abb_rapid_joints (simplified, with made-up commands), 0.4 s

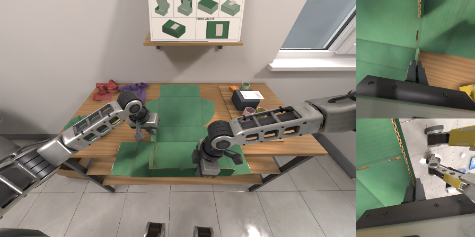R joints 84 31 -115 119 77 -59 -4, 297 -58 57, -10 17 -98, -99 -8 9, 4. L joints 37 35 -47 105 48 -91 47, 452 147 75, 20 -14 -97, 4 99 -14, 3. Torso joints 437. Base. Head 4 47. Camera 119 5 529, 68 5 -73, 7 -100 0
T_ROB_R: MoveAbsJ [84.0,30.5,-115.2,118.7,76.9,-58.5,-3.8], v10, fine, tool0;
T_ROB_R: g_MoveTo 3.8;
T_ROB_L: MoveAbsJ [37.3,34.5,-47.0,105.0,47.9,-90.8,46.8], v10, fine, tool0;
T_ROB_L: g_MoveTo 3.4;
Set_torso [436.6];
Set_base [0.0,0.0,0.0];
Set_head [4.0,47.0];

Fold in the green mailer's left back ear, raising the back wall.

T_ROB_R: MoveAbsJ [83.9,30.3,-114.8,117.6,78.8,-58.6,-4.9], v20, fine, tool0;
T_ROB_R: g_MoveTo 0.0;
T_ROB_L: MoveAbsJ [30.1,34.6,-56.1,118.6,20.3,-91.5,63.8], v150, fine, tool0;
T_ROB_L: g_MoveTo 3.3;
Set_head [4.0,46.9];
